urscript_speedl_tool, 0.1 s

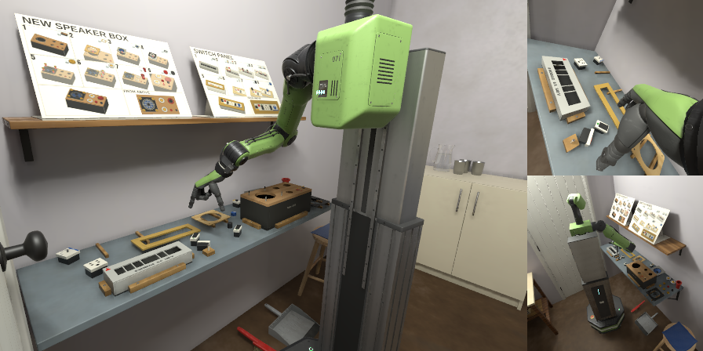R -193 352 898, -1 100 0, -99 -1 16, 71, tips 15 -12 123, 15 105 124, 6 44 74, -10 41 66. Base. Camera 1271, 1 25 97, 100 -3 0

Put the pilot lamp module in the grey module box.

speedl(in_tool([0.000, 0.000, 0.000, 0.00, 0.00, 0.00]), a=5)
rq_move(66)
set_thumb([0.000, 0.000, 0.000])
set_index([0.000, 0.000, 0.000])
set_middle([0.000, 0.000, 0.000])
set_ring([0.000, 0.000, 0.000])
set_base([0.227, 0.000, 0.00])
